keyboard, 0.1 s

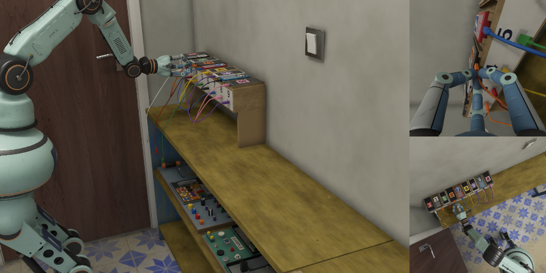R -92 458 1955, 90 14 41, -25 94 22, 3, tips 0 -10 145, 8 5 145, -7 4 145. Base. Camera 1460, -2 37 93, 100 5 0

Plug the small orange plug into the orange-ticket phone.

> z24 thumb 0 -3 0 index 2 1 0 middle -2 1 1
